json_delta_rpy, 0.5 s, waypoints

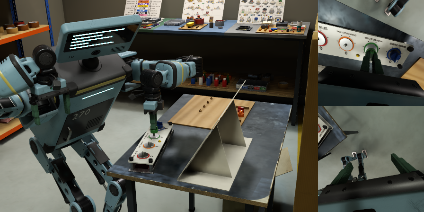R 337 -317 264, 0 -1 -100, 0 -100 1, 109. L 415 98 96, 0 0 -100, -47 88 0, 9. Base. Camera 1451 -956 776, -64 67 -37, 74 68 -4

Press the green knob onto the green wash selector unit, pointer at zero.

{"right": {"position": {"x": 0.1, "y": 0.2, "z": -0.1}}, "left": {"position": {"x": -1.3, "y": -0.9, "z": -8.4}, "rotation": {"roll": 0.0, "pitch": 0.0, "yaw": -0.2}, "grip": 0.00}, "base": {"forward": -0.1, "left": 0.1, "turn_left": 0.0}}
